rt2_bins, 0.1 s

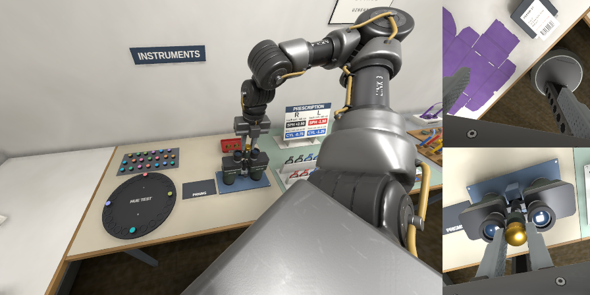R 366 -383 1080, 0 0 -100, -53 -85 0, 25. L 372 529 1269, 0 0 -100, 0 -100 0, 110. Base. Head -39 44. Camera 114 -52 1464, 56 -45 -70, -63 -78 0

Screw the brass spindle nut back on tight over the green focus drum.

0 128 128 128 128 128 128 254 128 128 128 128 128 128 0 128 128 128 128 128
